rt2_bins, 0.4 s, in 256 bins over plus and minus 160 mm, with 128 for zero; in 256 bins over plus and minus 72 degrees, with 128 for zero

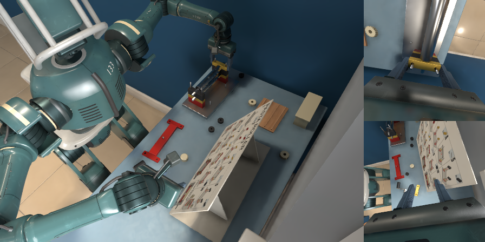R 457 -91 278, -7 57 -82, 100 5 -5, 50. L 241 525 114, 0 -1 -100, -100 4 0, 75. Base. Camera 698 -301 950, -40 45 -80, 81 59 -7

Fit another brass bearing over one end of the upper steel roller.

0 128 128 128 128 128 128 138 127 128 128 128 129 128 51 128 128 128
